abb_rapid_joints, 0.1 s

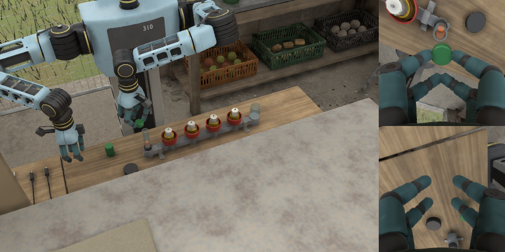R joints 93 91 -103 138 -97 84 63, 319 -308 890, 0 0 -100, -97 26 0, 28, tips 19 -22 131, 19 22 131, -19 22 131, -19 -22 131. L joints 108 0 -99 103 -74 78 35, 312 -92 959, 0 0 -100, 43 -90 0, 22, tips 18 19 130, 19 -19 131, -19 -6 126, -19 4 126. Torso joints 665. Base. Camera 1196 -219 1783, -67 24 -70, 37 93 -3
T_ROB_R: MoveAbsJ [93.1,91.1,-102.6,138.5,-97.4,83.6,62.8], vmax, fine, tool0;
T_ROB_R: g_MoveTo 27.8;
T_ROB_R: Set_thumb [18.8,-21.7,131.2];
T_ROB_R: Set_index [18.6,22.3,131.4];
T_ROB_R: Set_middle [-18.6,21.9,131.0];
T_ROB_R: Set_ring [-18.6,-21.6,131.4];
T_ROB_L: MoveAbsJ [108.4,0.2,-98.8,102.8,-73.8,77.9,35.1], vmax, fine, tool0;
T_ROB_L: g_MoveTo 22.0;
T_ROB_L: Set_thumb [18.4,19.0,130.3];
T_ROB_L: Set_index [18.6,-19.3,131.1];
T_ROB_L: Set_middle [-18.6,-6.2,126.1];
T_ROB_L: Set_ring [-18.6,4.4,126.1];
Set_torso [665.0];
Set_base [0.0,0.0,0.0];

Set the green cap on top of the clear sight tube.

T_ROB_R: g_MoveTo 28.2;
T_ROB_R: Set_thumb [18.8,-21.3,130.5];
T_ROB_R: Set_index [18.6,22.2,131.4];
T_ROB_R: Set_middle [-18.6,22.4,130.6];
T_ROB_R: Set_ring [-18.6,-21.5,131.5];
T_ROB_L: MoveAbsJ [107.9,2.0,-99.3,103.0,-74.2,77.6,33.5], vmax, fine, tool0;
T_ROB_L: g_MoveTo 7.4;
T_ROB_L: Set_thumb [19.0,-2.5,121.4];
T_ROB_L: Set_index [19.6,13.7,114.0];
T_ROB_L: Set_middle [-18.6,9.9,117.0];
T_ROB_L: Set_ring [-18.6,-11.6,116.8];
